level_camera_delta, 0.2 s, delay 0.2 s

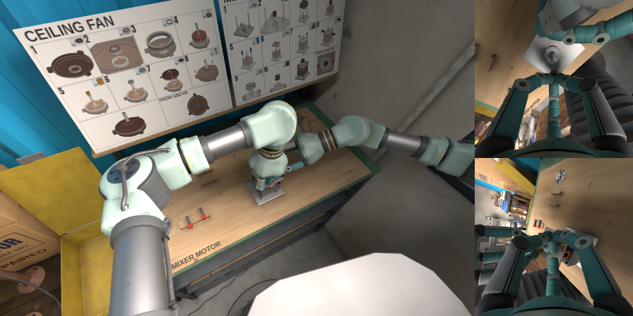R 104 548 378, -87 50 -6, 50 87 2, 0, tips 0 -9 147, 7 2 146, -6 2 146. L 73 545 304, 0 100 0, 100 0 10, 3, tips 0 10 146, 7 -4 146, -8 -5 147. Base. Camera 683, -1 82 58, 100 1 0

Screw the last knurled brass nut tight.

R500501501500500500500t500503498i495500498m504500498 L501494501500440500503t500500500i504499502m501500500 B500500500
